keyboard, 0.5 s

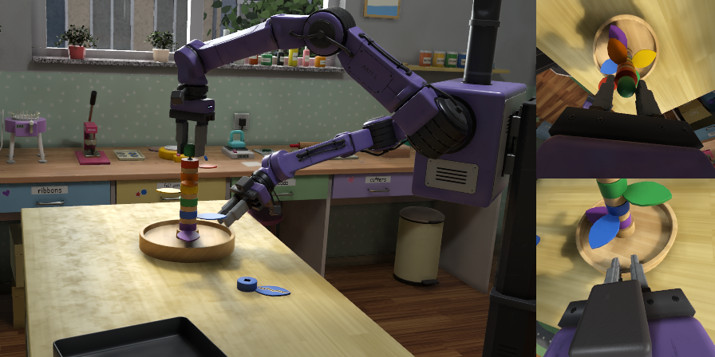R -81 489 1613, -63 56 -54, -65 0 76, 20. L -164 304 1542, 0 100 0, -89 0 46, 39. Camera 543, 1 23 97, 100 -6 0

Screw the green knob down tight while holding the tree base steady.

L> q57
